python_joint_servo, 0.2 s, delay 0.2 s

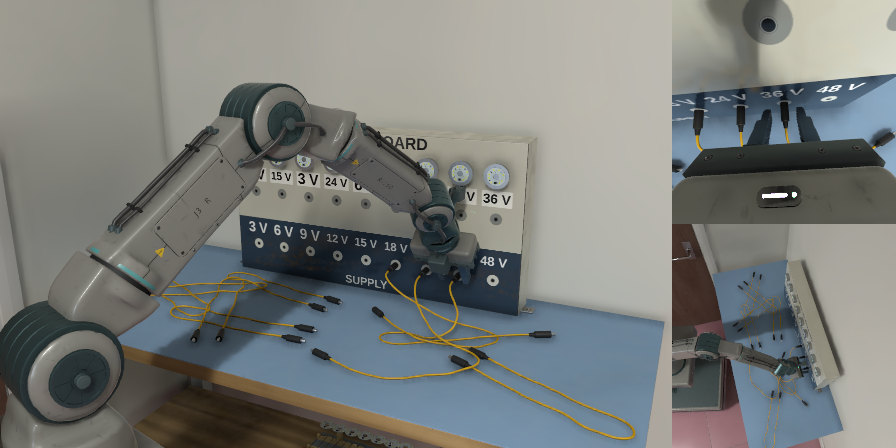R joints 7 46 -4 79 45 24 -58, 798 -68 74, 62 14 -77, 22 -97 0, 35. Torso joints 429. Base. Camera -253 -696 545, 72 63 -29, 66 -75 -2
arm.servo_j([0.126, 0.803, -0.064, 1.380, 0.785, 0.412, -1.020])
arm.gripper.move(0.035)
torso.move(0.429)
base.move(0.000, 0.000, 0.000)

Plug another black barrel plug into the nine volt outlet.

arm.servo_j([0.116, 0.614, 0.007, 1.677, 0.876, 0.168, -1.010])
